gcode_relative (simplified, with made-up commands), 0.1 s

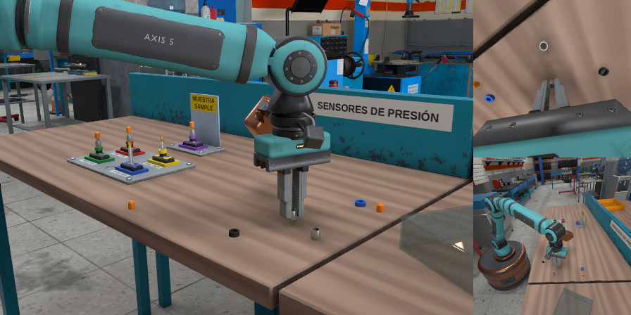R 894 -235 25, 0 0 -100, -100 -7 0, 12. Camera 543 -873 296, 36 90 -25, 92 -38 -2

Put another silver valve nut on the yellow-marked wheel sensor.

G91 G1 X-2.6 Y14.2 Z9.2 A0.2 B0.3 C2.6 S0.4
